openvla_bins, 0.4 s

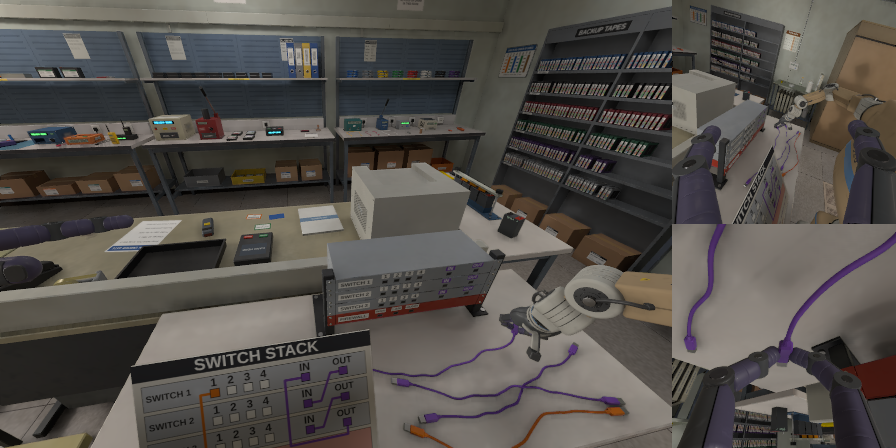R 490 284 645, 25 51 82, -85 -29 43, 7, tips 0 -12 145, 0 12 146. L -230 14 214, 93 -13 35, 37 21 -90, 126, tips 0 75 146, 0 -74 147. Base. Head -10 32. Camera 1449, 0 -85 -53

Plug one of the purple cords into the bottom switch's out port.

115 109 118 131 57 88 0 128 130 126 128 126 126 128 128 128 128 128 128 255 128 128 128 128 128 128 128 128 128 128 128
